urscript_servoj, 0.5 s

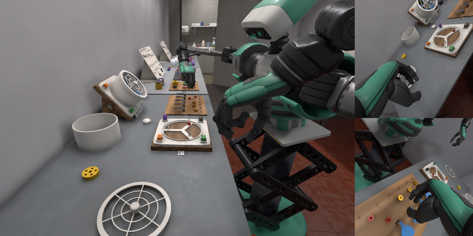R joints 97 97 -76 114 132 -92 -80, 348 -341 955, 1 1 -100, -19 98 1, 19, tips 15 30 125, 24 64 126, 6 64 125, -10 40 66, -21 39 60. L joints 109 108 -67 125 116 -80 -13, 365 357 1048, 0 -1 -100, -82 58 0, 24, tips 15 -27 124, 24 -67 125, 6 -66 125, -10 -41 66, -21 -39 60. Torso joints 179. Camera 523 656 1237, -9 -90 -43, -99 11 -1
servoj([1.6967, 1.6888, -1.3229, 1.9928, 2.3003, -1.6097, -1.3933]) # right
rq_move(204) # right
set_thumb([0.015, 0.030, 0.125]) # right
set_index([0.024, 0.064, 0.126]) # right
set_middle([0.006, 0.064, 0.125]) # right
set_ring([-0.010, 0.040, 0.066]) # right
set_little([-0.021, 0.039, 0.060]) # right
servoj([1.9076, 1.8776, -1.1715, 2.1800, 2.0200, -1.3884, -0.2323]) # left
rq_move(191) # left
set_thumb([0.015, -0.027, 0.124]) # left
set_index([0.024, -0.067, 0.125]) # left
set_middle([0.006, -0.066, 0.125]) # left
set_ring([-0.010, -0.041, 0.066]) # left
set_little([-0.021, -0.039, 0.060]) # left
set_torso([0.179])

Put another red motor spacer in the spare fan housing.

servoj([1.6967, 1.7571, -1.4742, 1.9300, 2.2476, -1.5720, -1.5756]) # right
set_thumb([0.015, 0.029, 0.125]) # right
set_middle([0.006, 0.064, 0.126]) # right
set_ring([-0.010, 0.041, 0.065]) # right
servoj([1.9096, 1.8775, -1.1681, 2.1798, 2.0213, -1.3917, -0.2313]) # left
rq_move(190) # left
set_middle([0.006, -0.067, 0.125]) # left
set_torso([0.178])
